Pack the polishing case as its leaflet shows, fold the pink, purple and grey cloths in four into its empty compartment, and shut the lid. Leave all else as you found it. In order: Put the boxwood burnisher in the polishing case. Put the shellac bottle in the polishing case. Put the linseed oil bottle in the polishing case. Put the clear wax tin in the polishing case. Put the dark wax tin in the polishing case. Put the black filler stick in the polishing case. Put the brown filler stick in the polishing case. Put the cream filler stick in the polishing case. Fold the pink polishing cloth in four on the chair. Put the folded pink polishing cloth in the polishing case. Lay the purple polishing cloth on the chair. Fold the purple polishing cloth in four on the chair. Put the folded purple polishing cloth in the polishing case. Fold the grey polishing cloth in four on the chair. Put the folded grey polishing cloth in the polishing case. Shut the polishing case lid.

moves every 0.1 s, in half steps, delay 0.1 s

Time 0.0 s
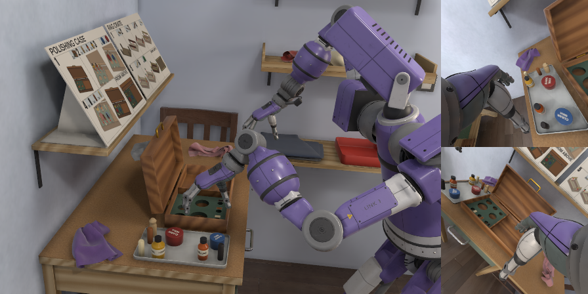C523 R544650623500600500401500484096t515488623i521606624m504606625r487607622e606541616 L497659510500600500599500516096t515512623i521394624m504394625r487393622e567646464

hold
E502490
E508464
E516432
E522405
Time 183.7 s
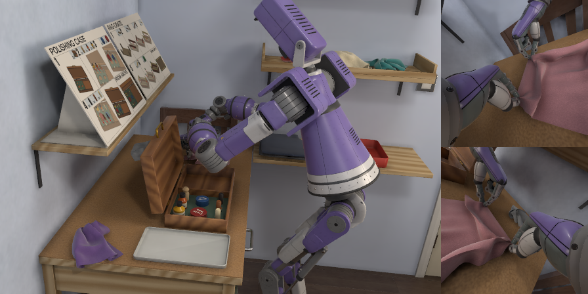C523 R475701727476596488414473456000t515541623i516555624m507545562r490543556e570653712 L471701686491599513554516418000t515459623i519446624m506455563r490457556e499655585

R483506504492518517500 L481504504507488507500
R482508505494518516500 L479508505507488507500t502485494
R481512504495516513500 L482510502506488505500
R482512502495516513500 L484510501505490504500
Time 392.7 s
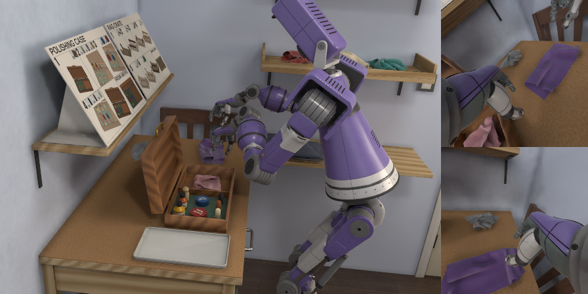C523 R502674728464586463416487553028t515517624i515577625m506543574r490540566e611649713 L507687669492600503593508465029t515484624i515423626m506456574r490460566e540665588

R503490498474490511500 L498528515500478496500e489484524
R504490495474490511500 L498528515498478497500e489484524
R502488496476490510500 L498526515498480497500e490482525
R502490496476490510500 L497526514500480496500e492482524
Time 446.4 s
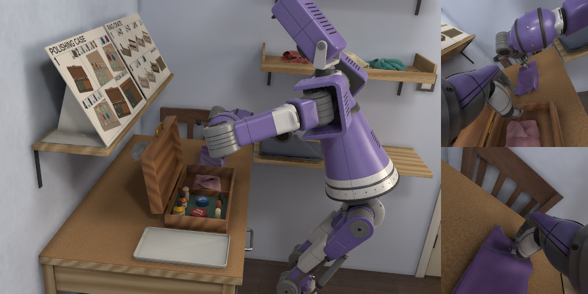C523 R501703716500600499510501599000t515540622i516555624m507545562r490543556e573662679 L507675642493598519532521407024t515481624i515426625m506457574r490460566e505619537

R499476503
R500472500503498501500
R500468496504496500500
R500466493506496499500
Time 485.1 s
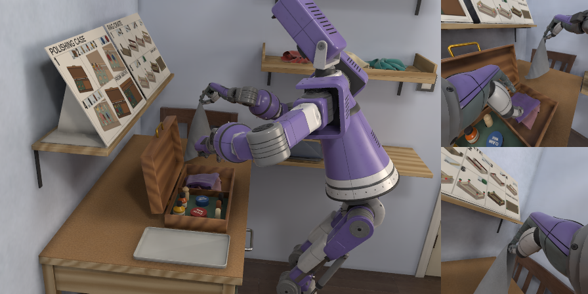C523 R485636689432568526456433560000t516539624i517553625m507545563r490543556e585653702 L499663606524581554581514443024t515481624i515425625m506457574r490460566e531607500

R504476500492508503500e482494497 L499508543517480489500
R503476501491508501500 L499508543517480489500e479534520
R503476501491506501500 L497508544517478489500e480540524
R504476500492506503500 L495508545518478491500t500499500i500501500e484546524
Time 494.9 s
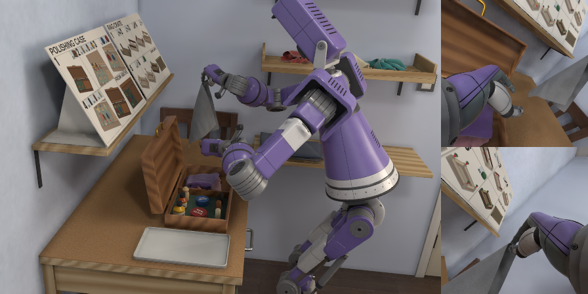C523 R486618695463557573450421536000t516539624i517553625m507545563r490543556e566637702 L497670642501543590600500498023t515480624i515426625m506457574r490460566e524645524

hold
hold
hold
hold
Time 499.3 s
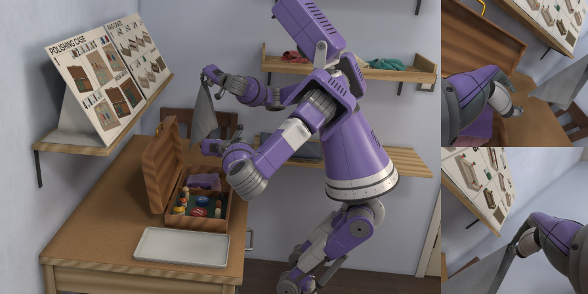C523 R486618694467557575443424532000t516539624i517553625m507545563r490543556e564636701 L497670642501543590600500498023t515480624i515426625m506457574r490460566e524645524

R492502486508496479500
R492502486510496478500
R492502484510496478500
R492504484508498479500
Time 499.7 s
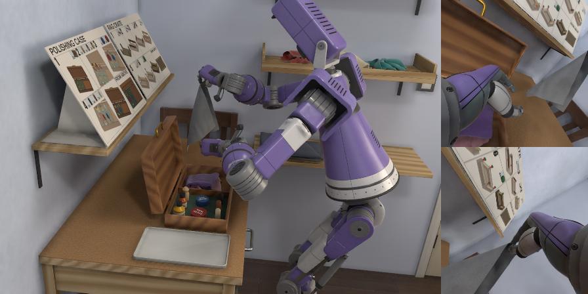C523 R484619691475557578430433526000t516540624i517553625m507545563r490543556e561633699 L497670642501543590600500498023t515480624i515426625m506457574r490460566e524645524

R490502485508498479500
R490502485511496479500e484480493
R492502486511496479500t500508498
R492502486508496479500
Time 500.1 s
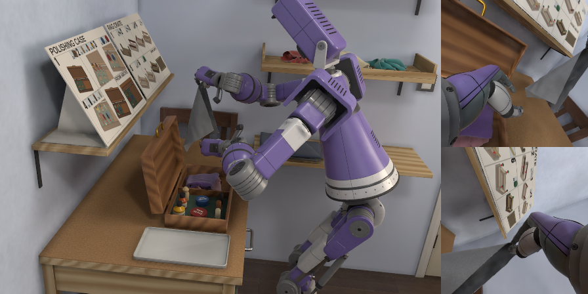C523 R482619688482554582420444520000t516540624i517553625m507545563r490543556e557630697 L497669642501543590600500498023t515480624i515426625m506457574r490460566e524645524

R490504485508498479500
R492502486511498479500
R492504484510496478500
R493504485508496479500
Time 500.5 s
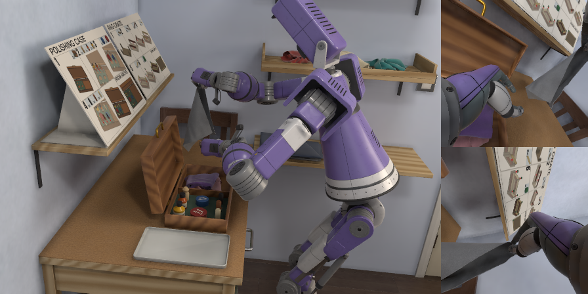C523 R480620685490551585411457515000t515540624i516554625m507545563r490543556e554627694 L497670642501543590600500498023t515480624i515426625m506457574r490460566e524645524

R492502486509498480500
R492502486509498480500
R492504486507498481500
R495502489505498485500
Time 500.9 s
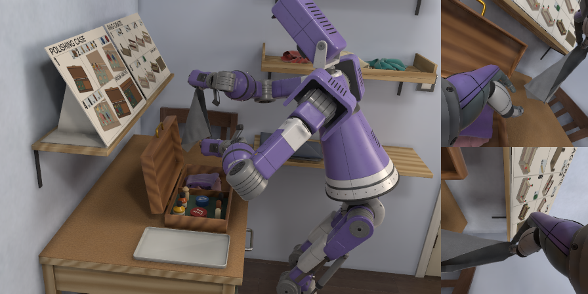C523 R479620682496547588405470511000t515540624i516554625m507545563r490543556e551625691 L497670642501543590600500498023t515480624i515426625m506457574r490460566e524645524

R497502495504498491500
R499500498
hold
hold
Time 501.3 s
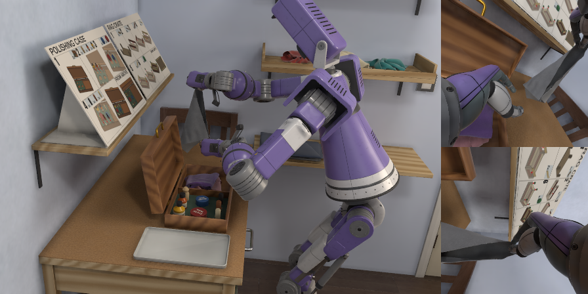C523 R479621681497545589404474510000t515540624i516554625m507545563r490543556e550624690 L497670642501543590600500498023t515480624i515426625m506457574r490460566e524645524

hold
hold
hold
hold
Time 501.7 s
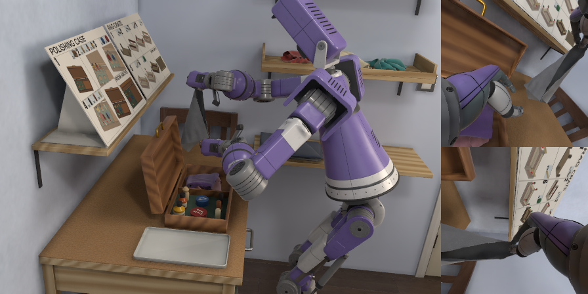C523 R479621681497545589404474510000t515540624i516554625m507545563r490543556e550624690 L497670642501543590600500498023t515480624i515426625m506457574r490460566e524645524

hold
hold
hold
hold
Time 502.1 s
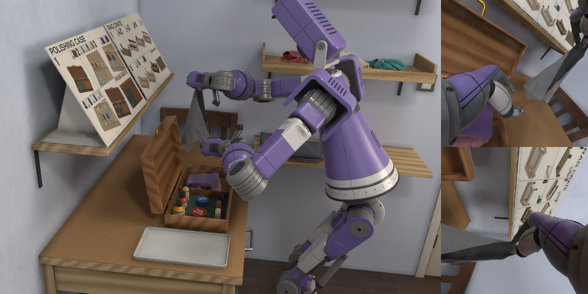C523 R479621681497545589404474510000t515540624i516554625m507545563r490543556e550624690 L497670642501543590600500498023t515480624i515426625m506457574r490460566e524645524

hold
hold
hold
hold
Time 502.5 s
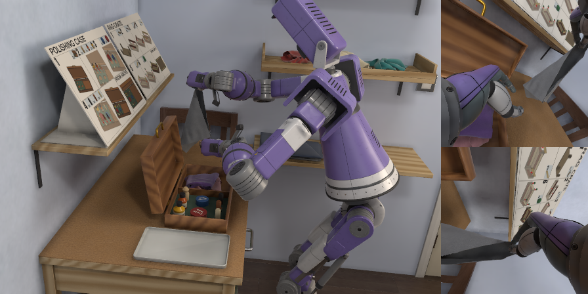C523 R479621681497545589404474510000t515540624i516554625m507545563r490543556e550624690 L497670642501543590600500498023t515480624i515426625m506457574r490460566e524645524

hold
hold
hold
hold
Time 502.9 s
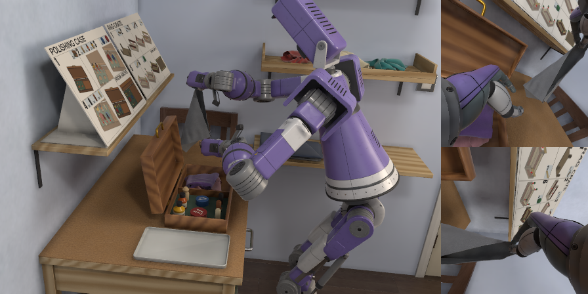C523 R479621681497545589404474510000t515540624i516554625m507545563r490543556e550624690 L497670642501543590600500498023t515480624i515426625m506457574r490460566e524645524

hold
hold
hold
hold
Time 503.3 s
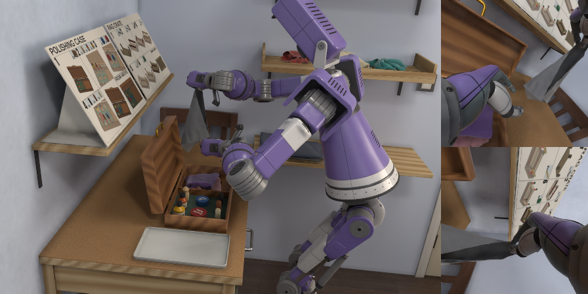C523 R479621681497545589404474510000t515540624i516554625m507545563r490543556e550624690 L497670642501543590600500498023t515480624i515426625m506457574r490460566e524645524

hold
hold
hold
hold
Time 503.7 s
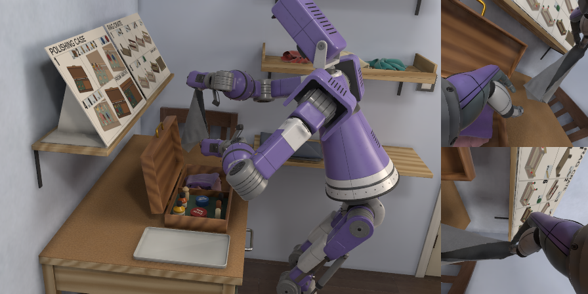C523 R479621681497545589404474510000t515540624i516554625m507545563r490543556e550624690 L497670642501543590600500498023t515480624i515426625m506457574r490460566e524645524

hold
hold
hold
hold
hold
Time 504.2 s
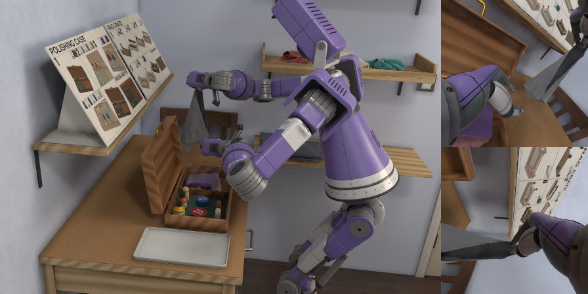C523 R479621681497545589404474510000t515540624i516554625m507545563r490543556e550624690 L497670642501543590600500498023t515480624i515426625m506457574r490460566e524645524

L499496503499496503500
L500494507501492506500
L504490514502488511500t500495499i500504499m500500499
L504486518501484513500t500499500i500501500m499500500
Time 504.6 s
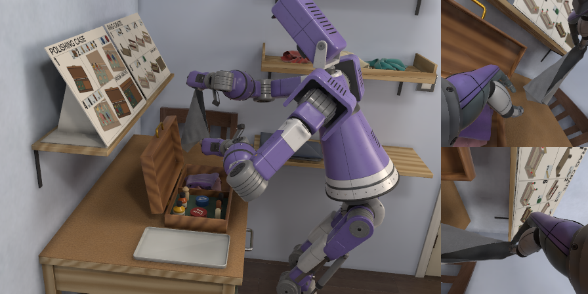C523 R479621681497545589404474510000t515540624i516554625m507545563r490543556e550624690 L497668644495542591600504504022t515479624i515427625m506457574r490460566e525648527

L504482521501480516500t500495499i500505499
L504482521502478518500t500501501i500500501m500500501
L505482523503476520500t500497500i500503500m501500500
L505482523503476517500t500501500i500499500e512536554
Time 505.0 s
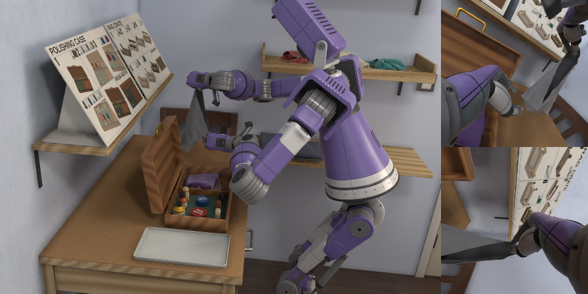C523 R479621681497545589404474510000t515540624i516554625m507545563r490543556e550624690 L497664648475539589597517520018t515476624i515429625m506457574r490460566e529657537

L505482523503478517500t500501500e511532555
L502482522502478518500e513530555
L504484521502478518500m499500500e515530559
L505482523502478518500i499501500e517526560
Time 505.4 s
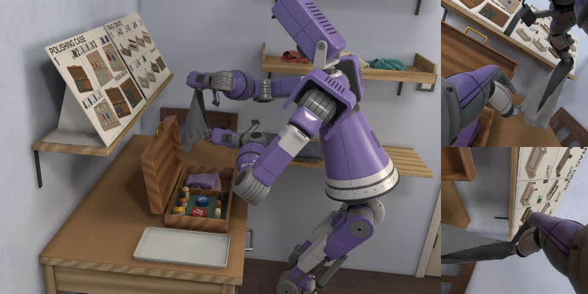C523 R479621681497545589404474510000t515540624i516554625m507545563r490543556e550624690 L497660653456533584589529536019t515477624i515429625m507457574r490460566e531663549

L503484524502478518500t501495500i500503500e517522560
L502484522503478517500t501499500i500500501e515516559
L503484524503478517500t500496500i500503500e515514561
L503484524502478518500t500502500i500501500e514510560
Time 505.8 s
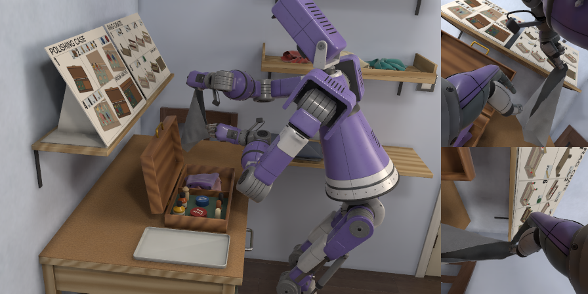C523 R479621681497545589404474510000t515540624i516554625m507545563r490543556e550624690 L498656658439524575577539551016t515475624i515430626m506457574r490460566e535667562

L503482524502478518500
L503482524502478518500t500502500
L502484522502478518500
L503486520502480515500
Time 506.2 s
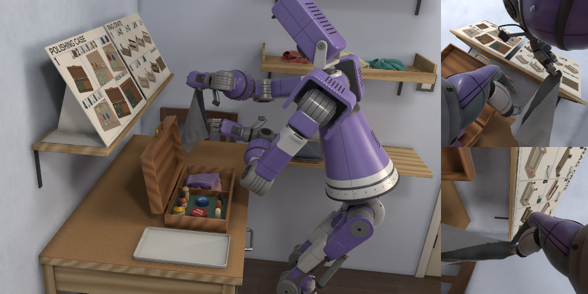C523 R479621681497545589404474510000t515540624i516554625m507545563r490543556e550624690 L498652662424513564561547563017t515476624i516430625m506457574r490460566e538668575

L502490515502486511500
L502492511501492509500
L500496504500496504500
hold
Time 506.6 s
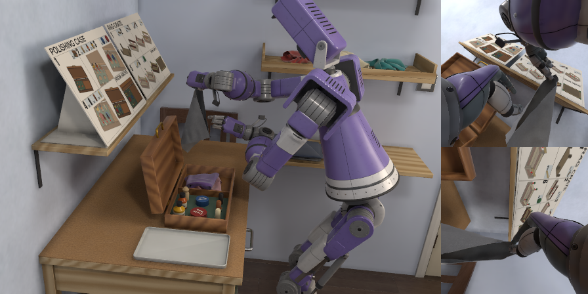C523 R479621681497545589404474510000t515540624i516554625m507545563r490543556e550624690 L498650664419508558553551568017t515476624i516430625m506457574r490460566e540668581

hold
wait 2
L495498503
L488494507
L480490513
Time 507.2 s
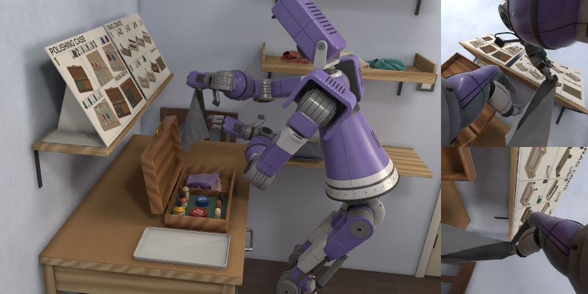C523 R479621681497545589404474510000t515540624i516554625m507545563r490543556e550624690 L497649665419508558553550568017t515476624i516430625m506457574r490460566e540667581

L473486517
L469484519e483484518
L468486520e481482519
L471490518
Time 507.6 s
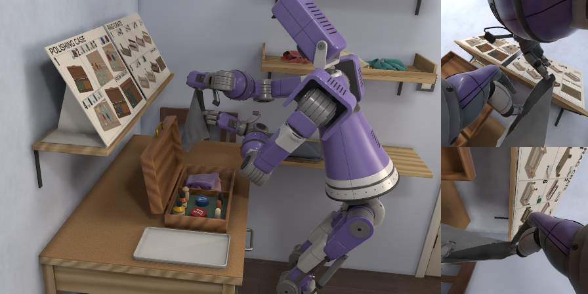C523 R479620681497545589404474510000t515540624i516554625m507545563r490543556e550624690 L490646669419508558553550568017t515476624i516430625m506457574r490460566e536664585

L476496515
L476498515
L479500515
L481502514
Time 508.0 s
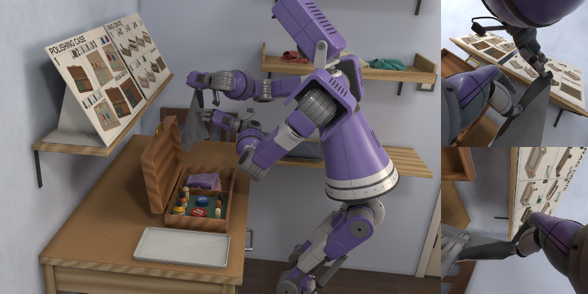C523 R479621681497545589404474510000t515540624i516554625m507545563r490543556e550624690 L485645673419508558553550568017t515476624i516430625m506457574r490460566e535662589

L481502512
L486502508
L492502505
hold
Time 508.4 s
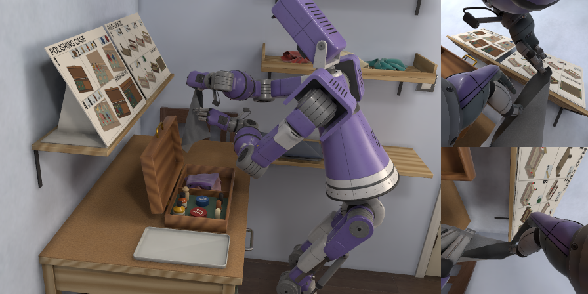C523 R479621681497545589404474510000t515540624i516554625m507545563r490543556e550624690 L482646675419508558553550568017t515476624i516430625m506457574r490460566e535661590

hold
L501500502
hold
hold
